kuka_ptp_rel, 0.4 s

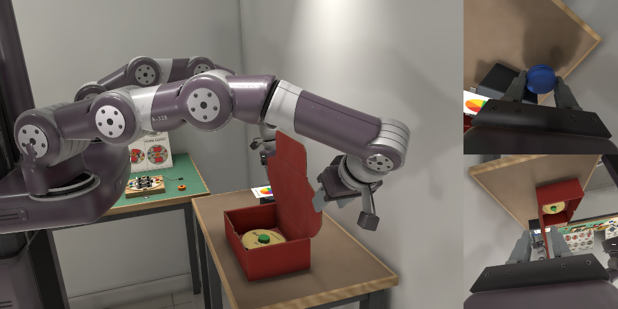R joints 23 78 -9 43 -143 -93 54, 578 -257 214, -9 69 -71, -99 -11 2, 40. L joints 9 65 16 54 13 38 -83, 612 246 58, 15 -11 -98, 89 44 9, 55. Torso joints 768. Base. Camera 308 -913 543, 11 95 -30, 99 -14 -7

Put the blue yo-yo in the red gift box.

R: PTP_REL {A1 -0.05, A2 0.49, A3 -0.18, A4 -0.68, A5 0.01, A6 -0.29, A7 0.30}
L: PTP_REL {A1 -4.05, A2 -20.53, A3 7.46, A4 19.94, A5 -3.58, A6 -4.65, A7 3.57}
L: GRIP(40.3)
